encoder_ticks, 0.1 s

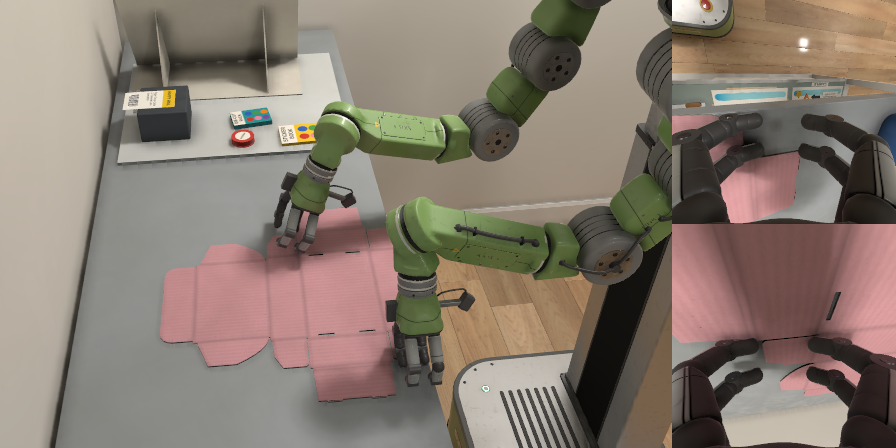R joints -11 16 6 86 151 99 72, 625 -80 11, 43 11 -90, -1 99 12, 47, tips 18 -32 130, 18 32 131, -18 32 131, -18 -32 131. L joints -1 -18 46 81 107 138 33, 439 279 10, 0 34 -94, -1 94 34, 37, tips 18 24 131, 18 -29 131, -18 -29 131, -18 24 131. Torso joints 710. Base. Camera 668 1069 987, -9 -77 -63, -99 12 0
1917,2234,2118,3027,3768,3175,2869,47,18,-32,130,18,32,131,-18,32,131,-18,-32,131,2042,1844,2568,2967,3267,3614,2418,37,18,24,131,18,-29,131,-18,-29,131,-18,24,131,710,0,0,2048

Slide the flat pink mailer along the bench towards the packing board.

1956,2225,2123,3033,3781,3181,2831,48,18,-33,131,18,32,131,-18,32,131,-18,-32,131,1988,1852,2568,2950,3241,3640,2443,48,18,29,131,18,-38,131,-18,-39,131,-18,29,130,710,0,0,2048
